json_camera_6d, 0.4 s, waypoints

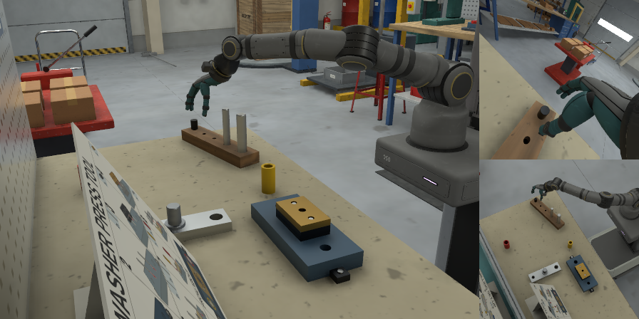R -120 -142 1284, -22 96 20, -59 -29 75, 66, tips 13 -1 105, 20 79 106, 6 78 105. Base. Camera 442, -3 -92 -38
{"arm": {"position": [-0.120, -0.142, 1.284], "rotation": [-0.776, -0.048, -0.629, -0.591, -0.292, 0.751], "gripper": 0.066, "thumb": [0.013, -0.001, 0.105], "index": [0.020, 0.079, 0.106], "middle": [0.006, 0.078, 0.105]}, "base": [0.000, 0.000, 0.000]}

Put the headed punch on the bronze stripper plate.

{"arm": {"position": [-0.128, -0.112, 1.290], "rotation": [-0.776, -0.048, -0.629, -0.591, -0.292, 0.752], "gripper": 0.033, "thumb": [0.013, 0.017, 0.105], "index": [0.020, 0.060, 0.106], "middle": [0.006, 0.059, 0.105]}, "base": [0.000, 0.000, 0.000]}
